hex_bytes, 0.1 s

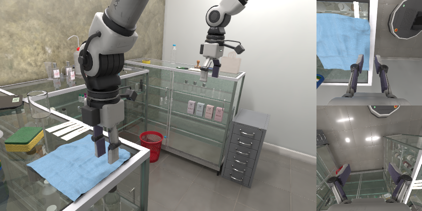R 205 168 746, 0 100 0, -61 0 -80, 96. L -107 276 396, 0 100 0, 84 0 -54, 31. Camera 1346, 2 36 93, 100 -5 0

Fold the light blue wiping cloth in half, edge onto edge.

8008008008008008000008077F7887800800800AD8
